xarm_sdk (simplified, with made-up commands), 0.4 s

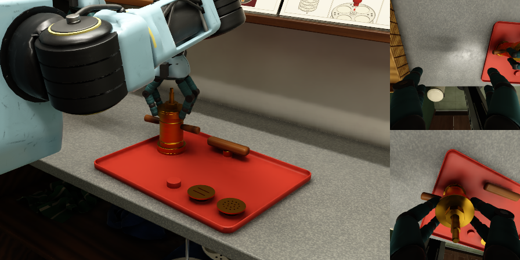R 526 22 106, 1 0 -100, 36 -93 1, 51, tips 20 -33 130, 19 34 131, -19 32 131, -19 -33 130. L 488 250 234, 0 0 -100, 0 -100 0, 112, tips 19 66 131, 19 -66 131, -19 -66 131, -19 66 131. Camera -294 -685 502, 73 57 -38, 62 -79 2
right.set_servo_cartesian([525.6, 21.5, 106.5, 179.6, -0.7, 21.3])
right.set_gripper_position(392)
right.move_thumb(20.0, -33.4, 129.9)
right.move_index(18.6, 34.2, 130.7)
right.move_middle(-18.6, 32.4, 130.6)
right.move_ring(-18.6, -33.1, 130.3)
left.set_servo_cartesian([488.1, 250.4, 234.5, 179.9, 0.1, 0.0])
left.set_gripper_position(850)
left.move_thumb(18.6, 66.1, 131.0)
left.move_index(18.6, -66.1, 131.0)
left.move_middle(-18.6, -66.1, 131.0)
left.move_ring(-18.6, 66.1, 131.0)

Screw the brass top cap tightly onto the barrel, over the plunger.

right.set_servo_cartesian([525.7, 20.8, 119.3, 179.6, -0.5, 21.2])
right.set_gripper_position(513)
right.move_thumb(19.2, -42.4, 130.0)
right.move_index(18.6, 43.0, 130.7)
right.move_middle(-18.6, 42.2, 130.5)
right.move_ring(-18.6, -42.4, 130.4)
left.set_servo_cartesian([489.4, 250.3, 234.0, 179.9, 0.1, 0.1])
